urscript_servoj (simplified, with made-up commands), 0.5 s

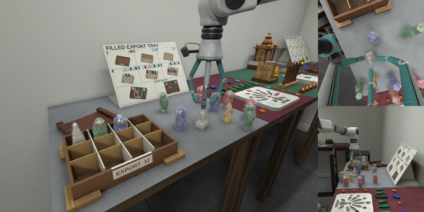R joints 143 48 -122 121 114 -78 114, 545 -208 96, 0 0 -100, 63 -78 0, 44, tips 0 -30 200, 23 14 199, -24 14 199. Torso joints 209. Base. Camera 211 219 320, 74 -53 -41, -58 -81 -1
servoj([2.4997, 0.8365, -2.1352, 2.1076, 1.9893, -1.3650, 1.9828])
rq_move(191)
set_thumb([0.000, -0.030, 0.200])
set_index([0.023, 0.014, 0.199])
set_middle([-0.024, 0.014, 0.199])
set_torso([0.209])
set_base([0.000, 0.000, 0.0000])

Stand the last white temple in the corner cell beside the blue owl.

servoj([2.4653, 0.8359, -2.1789, 2.1344, 1.9322, -1.3042, 2.0017])
rq_move(194)
set_thumb([0.000, -0.027, 0.200])
set_index([0.024, 0.013, 0.200])
set_middle([-0.023, 0.013, 0.199])
